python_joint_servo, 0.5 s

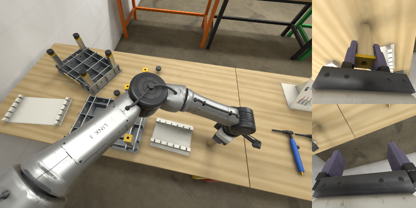R joints -32 127 15 102 119 -64 20, 480 -450 310, 0 0 -100, 0 -100 0, 94. L joints 85 -11 -109 67 92 -72 -33, 488 -166 120, 0 0 -100, -93 38 0, 32. Torso joints 375. Base. Head 23 60. Camera 221 26 707, 46 19 -87, 39 -92 0
right.servo_j([-0.566, 2.225, 0.254, 1.772, 2.075, -1.108, 0.351])
right.gripper.move(0.094)
left.servo_j([1.486, -0.196, -1.895, 1.175, 1.614, -1.255, -0.580])
left.gripper.move(0.032)
torso.move(0.375)
base.move(0.000, 0.000, 0.000)
head.move(0.401, 1.051)

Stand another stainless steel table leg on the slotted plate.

right.servo_j([-0.571, 2.225, 0.254, 1.771, 2.073, -1.104, 0.351])
left.servo_j([1.594, 0.070, -1.891, 1.516, 1.583, -1.254, -0.745])
left.gripper.move(0.000)
torso.move(0.378)
